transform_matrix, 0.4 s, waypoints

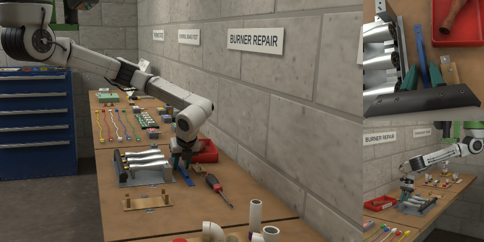R 790 79 21, 0 52 -86, 100 0 0, 32. Base. Camera 476 -1125 481, 25 94 -23, 97 -25 1
matrix: 0.001 1.000 -0.001 0.790 0.857 -0.001 0.515 0.079 0.515 -0.001 -0.857 0.021; gripper: 0.032
base: 0.000 0.000 0.000

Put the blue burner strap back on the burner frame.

matrix: 0.001 1.000 0.000 0.791 0.857 -0.001 0.515 0.078 0.515 -0.001 -0.857 0.021; gripper: 0.000
